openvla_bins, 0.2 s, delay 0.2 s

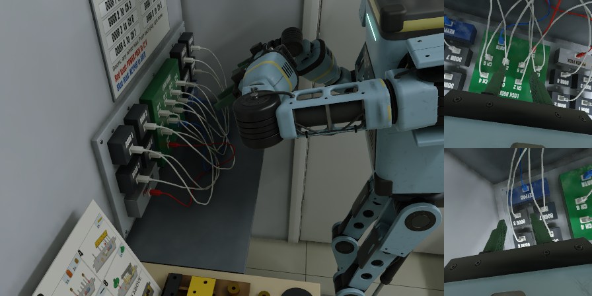R 59 -270 1395, -77 29 57, -35 57 -75, 45. L -4 -136 1179, -75 43 50, -18 60 -78, 45. Base. Camera 1630, -5 -81 -59

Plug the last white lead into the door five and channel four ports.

128 128 128 128 128 128 104 129 146 113 129 122 134 103 128 128 128
